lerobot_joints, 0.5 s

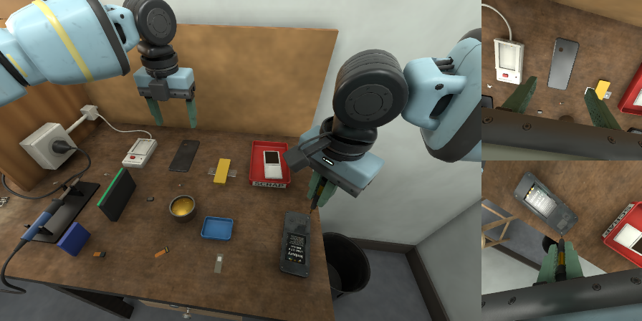R joints 140 30 -99 108 102 -85 118, 481 -100 90, 0 1 -100, 67 74 0, 12. L joints 135 30 -93 69 98 -95 39, 641 226 117, -1 0 -100, 1 -100 0, 76. Torso joints 269. Base. Head 8 45. Camera 236 11 411, 70 10 -71, 14 -99 0
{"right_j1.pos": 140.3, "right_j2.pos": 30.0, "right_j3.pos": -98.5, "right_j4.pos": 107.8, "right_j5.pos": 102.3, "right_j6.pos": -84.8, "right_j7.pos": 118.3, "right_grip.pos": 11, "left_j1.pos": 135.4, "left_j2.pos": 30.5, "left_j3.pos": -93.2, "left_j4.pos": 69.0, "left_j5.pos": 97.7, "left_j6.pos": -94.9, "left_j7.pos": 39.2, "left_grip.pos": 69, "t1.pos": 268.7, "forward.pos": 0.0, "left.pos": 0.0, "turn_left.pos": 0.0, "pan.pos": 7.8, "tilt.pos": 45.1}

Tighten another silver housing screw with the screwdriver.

{"right_j1.pos": 136.9, "right_j2.pos": 30.3, "right_j3.pos": -94.6, "right_j4.pos": 107.7, "right_j5.pos": 100.2, "right_j6.pos": -87.9, "right_j7.pos": 57.9, "right_grip.pos": 0, "left_j1.pos": 135.4, "left_j2.pos": 30.4, "left_j3.pos": -93.2, "left_j4.pos": 69.0, "left_j5.pos": 97.7, "left_j6.pos": -94.9, "left_j7.pos": 39.2, "left_grip.pos": 69, "t1.pos": 269.2, "forward.pos": 0.0, "left.pos": 0.0, "turn_left.pos": 0.0, "pan.pos": 7.8, "tilt.pos": 45.1}
